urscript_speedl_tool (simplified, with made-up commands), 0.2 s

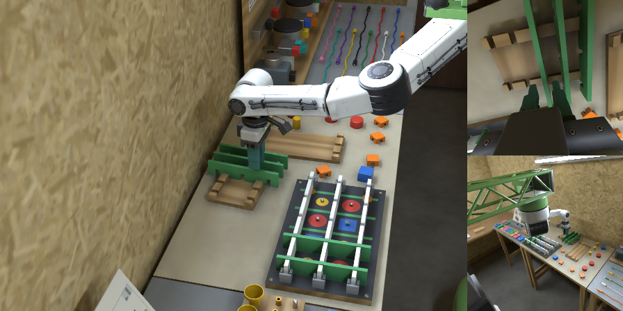R 17 996 1351, 0 100 0, 37 0 93, 26. Base. Camera 1081, -3 59 81, 100 4 0

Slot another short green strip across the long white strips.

speedl(in_tool([0.017, -0.001, 0.082, -0.01, -0.05, -0.04]), a=5)
rq_move(184)
set_base([0.000, 0.000, 0.00])
